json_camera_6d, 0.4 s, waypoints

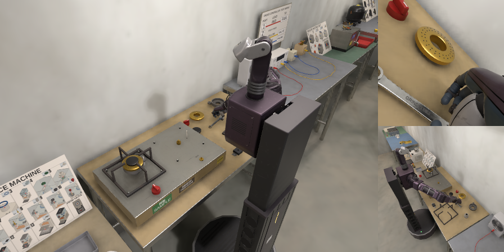R 189 -47 1725, 0 79 61, -75 -40 53, 13, tips 14 21 90, 14 57 91, 6 37 62, -8 33 54, -18 33 50. Base. Camera 1030, 0 -79 -61
{"arm": {"position": [0.189, -0.047, 1.725], "rotation": [-0.663, 0.457, -0.593, -0.749, -0.405, 0.525], "gripper": 0.013, "thumb": [0.014, 0.021, 0.090], "index": [0.014, 0.057, 0.091], "middle": [0.006, 0.037, 0.062], "ring": [-0.008, 0.033, 0.054], "little": [-0.018, 0.033, 0.050]}, "base": [0.000, 0.000, 0.000]}

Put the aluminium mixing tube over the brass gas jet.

{"arm": {"position": [0.189, -0.052, 1.721], "rotation": [-0.663, 0.456, -0.593, -0.749, -0.405, 0.525], "gripper": 0.013, "thumb": [0.014, 0.021, 0.091], "index": [0.014, 0.058, 0.091], "middle": [0.006, 0.037, 0.063], "ring": [-0.008, 0.033, 0.055], "little": [-0.018, 0.032, 0.050]}, "base": [0.000, 0.000, 0.000]}
